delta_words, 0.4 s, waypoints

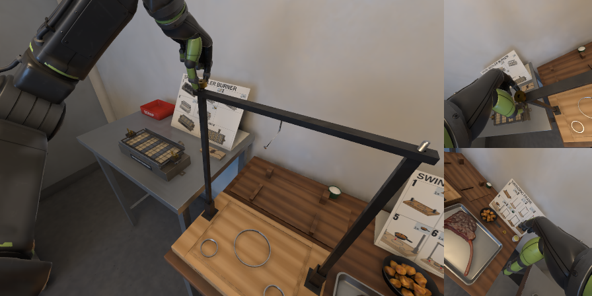R 601 291 -91, 0 100 0, 36 0 93, 96, tips 15 -12 123, 21 106 124, 4 106 125, -13 107 122, -28 104 102. L -49 140 438, 1 100 1, -40 1 -92, 17, tips 16 -24 124, 15 -68 125, 7 -45 69, -10 -42 62, -22 -40 56. Base. Head 16 37. Camera 1441, 0 60 80, 100 0 0

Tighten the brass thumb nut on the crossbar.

R right 0t500500500i500500500m500500500r500500500 L right 0 close 17t496487498i503513497m500500499r500500499l501500499 E500500
